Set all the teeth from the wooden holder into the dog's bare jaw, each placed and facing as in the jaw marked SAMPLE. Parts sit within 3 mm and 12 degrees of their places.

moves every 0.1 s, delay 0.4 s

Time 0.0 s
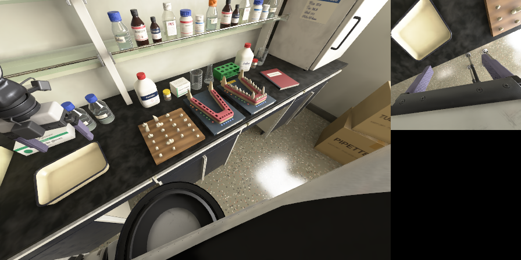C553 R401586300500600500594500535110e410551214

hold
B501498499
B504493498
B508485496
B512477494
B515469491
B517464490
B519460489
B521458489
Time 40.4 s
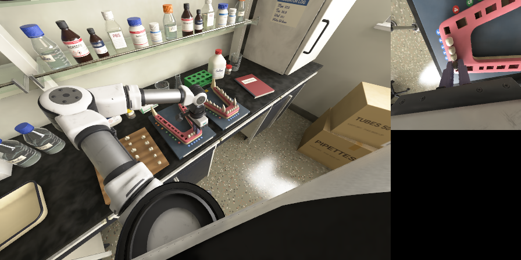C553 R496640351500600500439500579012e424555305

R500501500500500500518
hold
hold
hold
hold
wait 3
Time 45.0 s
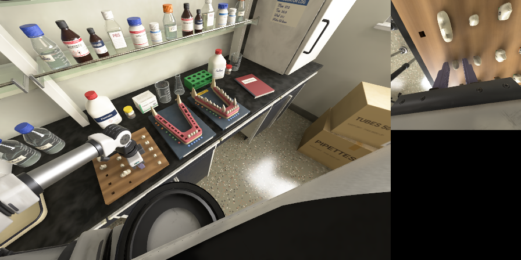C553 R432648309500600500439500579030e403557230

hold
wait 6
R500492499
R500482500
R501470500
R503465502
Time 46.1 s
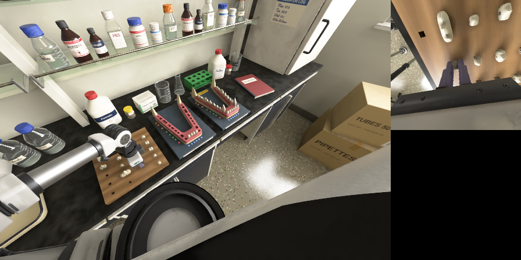C553 R432648309500600500439500579012e403557230

R512466508
R524473515
R540484524
R551494531e495499556
R557500535e493517567
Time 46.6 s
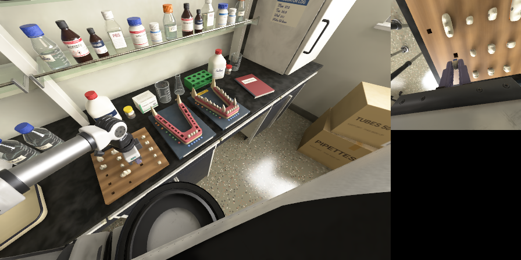C553 R433634310500600500439500579012e405550229

R558501536e497518569
R557500535e507510571
R557500535
R554500532
R547500529
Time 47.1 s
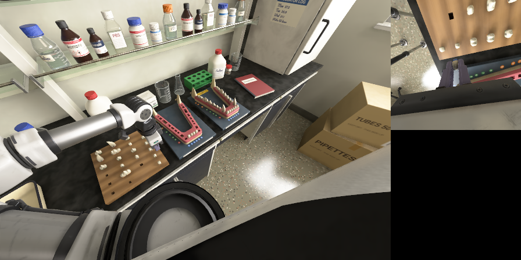C553 R457630325500600499439501579012e404552256

R532499520
R518500511
R506500504
hold
hold
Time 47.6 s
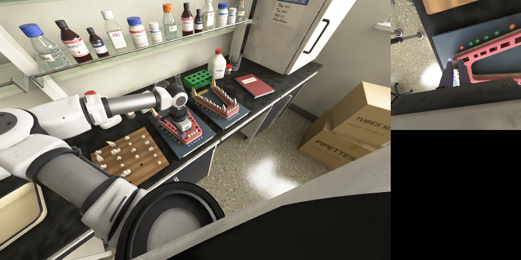C553 R481630340500600499439500579012e413552286

R500500500
hold
R500505500
R500513499
R500517499
R500515499
R500511500
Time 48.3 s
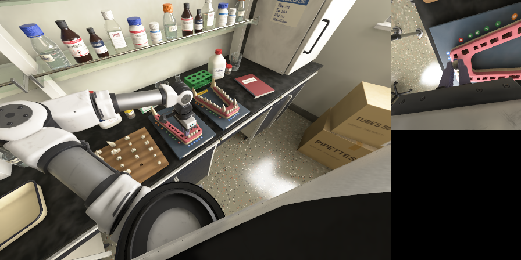C553 R483630341500600500439500579012e413552288

R500509500
R500508500
R500507500
R500506500
R500505500
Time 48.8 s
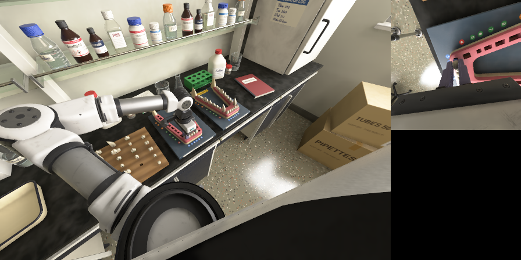C553 R483637341500600500439500579012e413555289

R500503500
hold
hold
R500501500500500500518
hold
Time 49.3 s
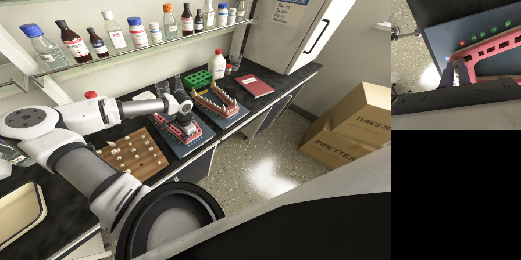C553 R483640341500600500439500579012e413557290

hold
hold
hold
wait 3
R500492500
R500483500
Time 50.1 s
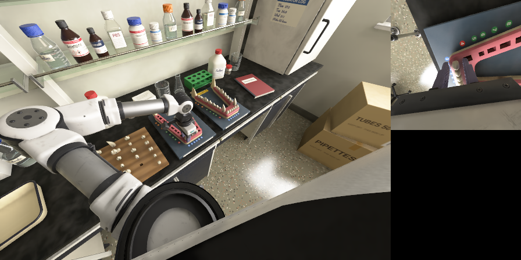C553 R483640341500600500439500579030e413557290

R500476500
R499476500
R495483498
R488492495
R472498489
R455500483
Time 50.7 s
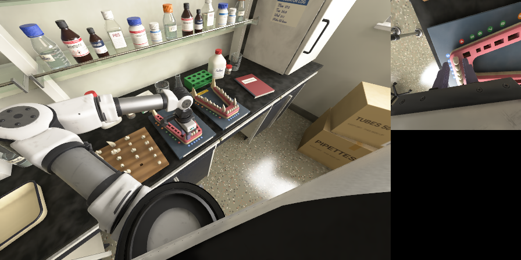C553 R483632341500600500439500579030e413553288

R442500478
R437500476
R435500475
R434501475
R435505475
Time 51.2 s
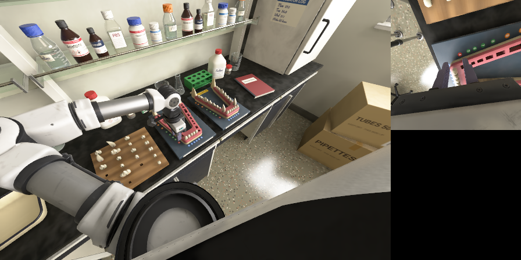C553 R464630333500600500439500579030e406552271

R438511476
R449518481
R462522486
R479521493
R491515497
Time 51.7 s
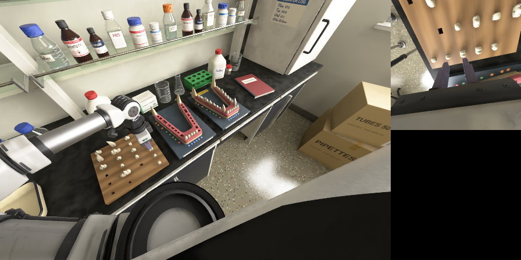C553 R435632322501600500439500579030e402555240

R499508499
hold
hold
hold
R500506501
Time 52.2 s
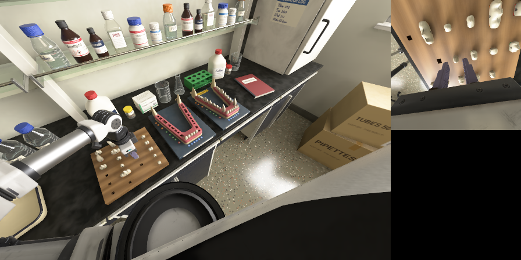C553 R424640318501600500439501579030e402559234

R501513501
R501516501
R500513500
R500510500
R500508500
hold
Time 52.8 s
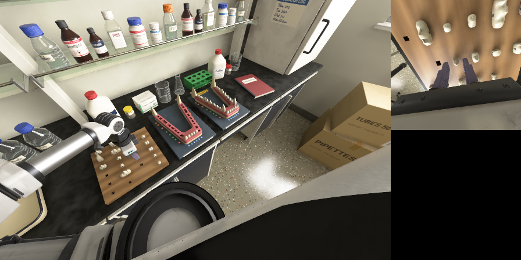C553 R425644318500600500439501579030e401561235

hold
hold
R500500500500500500479
hold
hold
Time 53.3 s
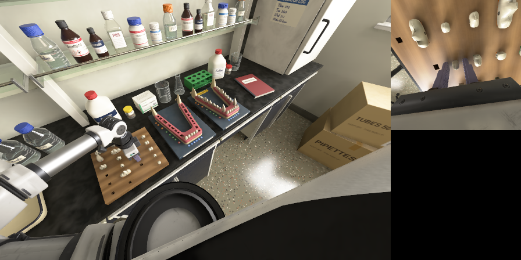C553 R425648318500600500439500579030e401563236

hold
hold
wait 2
R500500500500500500496
hold
hold
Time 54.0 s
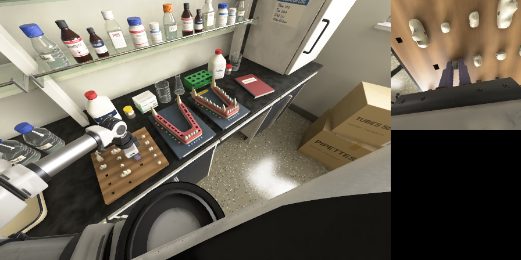C553 R425648318500600500439500579012e401563236

R500492500
R500482500
R500470500
R503463501
R514462506
R528468512
R544480521
R555491526
R562498529e501499558
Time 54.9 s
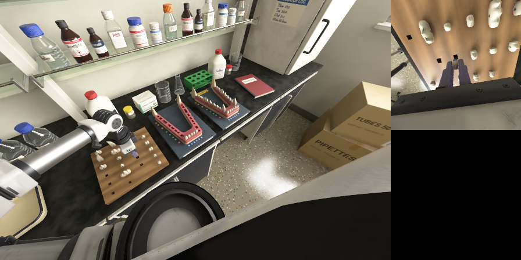C553 R425635319500600500439500579012e403555235

R563500529
R563500530
R563500530
R564500530
R563500529
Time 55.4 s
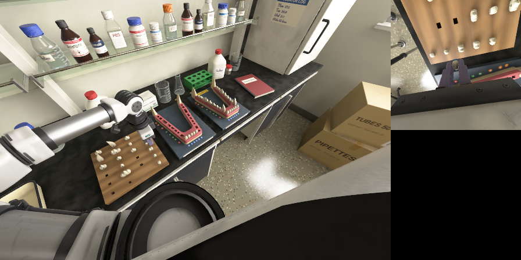C553 R450628330500600499439500579012e404552259

R562500529
R559500528
R549501523
R536502516
R520503509
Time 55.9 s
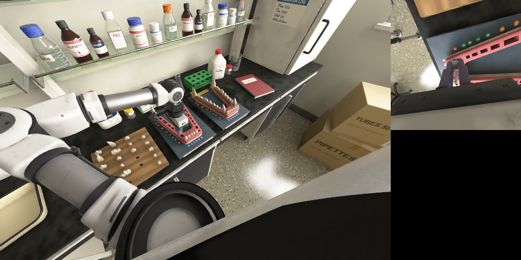C553 R484628347500600499439500579012e416551292

R508503504
R501503501
hold
hold
hold
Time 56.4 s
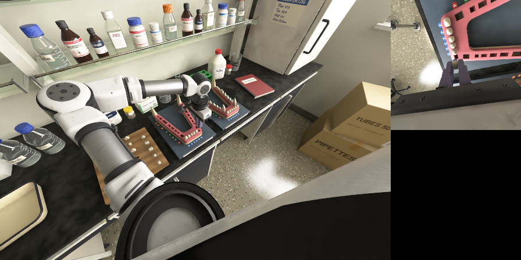C553 R500629354500600500439500579012e426552306

R500509500
R499518500
R500519500
R500514500
R500509500
R500508500
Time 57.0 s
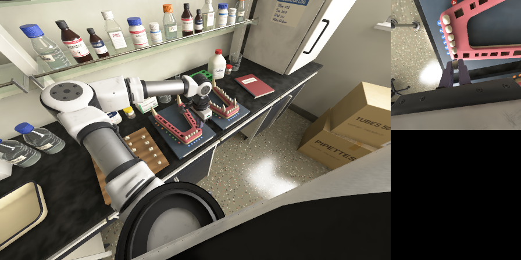C553 R500632354500600500439500579012e426554307

R500508500
R500507500
R500505500
R500504500
hold
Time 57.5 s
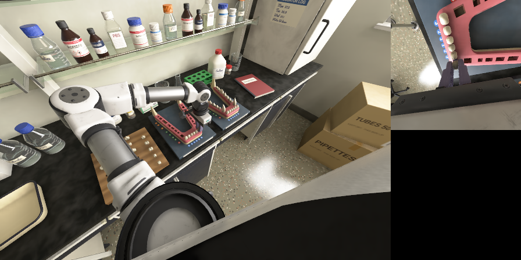C553 R500639354500600500439500579012e426557308

hold
hold
R500500500500500500517
hold
hold
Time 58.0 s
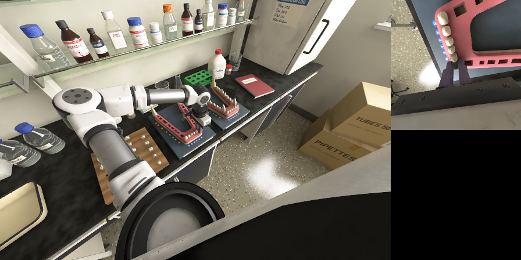C553 R500640354500600500439500579012e426558308

hold
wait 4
R500492500
R500484500
R500477500
R499476499
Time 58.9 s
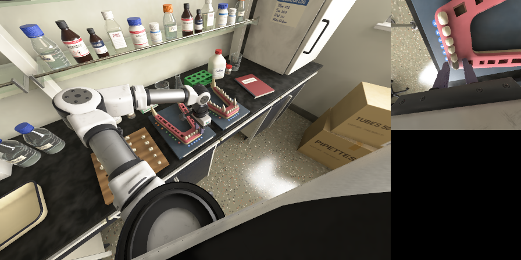C553 R500640354500600500439500579029e426558308

R494482499
R487491498
R470498494
R453500491
R439500489
